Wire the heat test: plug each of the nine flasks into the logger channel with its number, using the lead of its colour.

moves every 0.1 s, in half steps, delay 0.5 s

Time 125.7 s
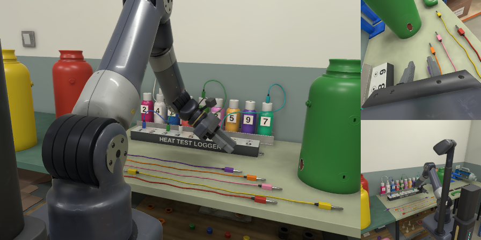C513 R543569454577560476464509407036e480468419

hold
hold
hold
hold
hold
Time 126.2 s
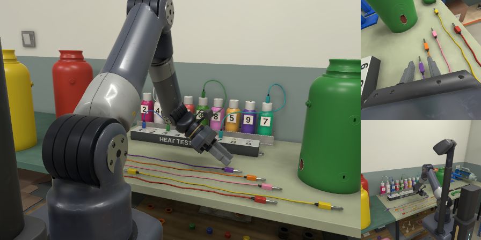C513 R542577451576559473466500406036e481472424

R502500498
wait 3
R501510506500498502487
R503522510500496502500
R503528508500496500500
R500528502
R498520498
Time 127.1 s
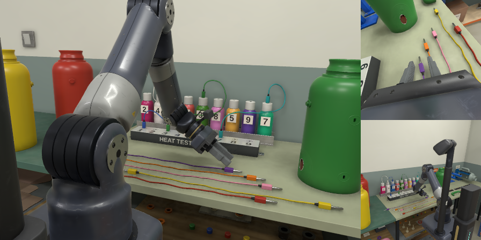C513 R542577451576559473466501406036e481472424

R500512498
hold
hold
R500498498500500500477
hold
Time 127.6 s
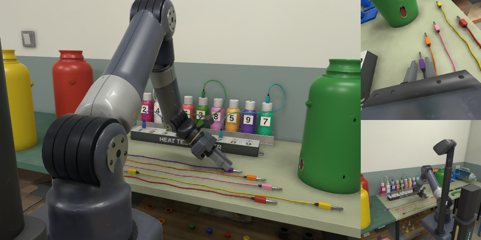C513 R542583453577559474468500405023e483476427

hold
hold
hold
hold
R500488498
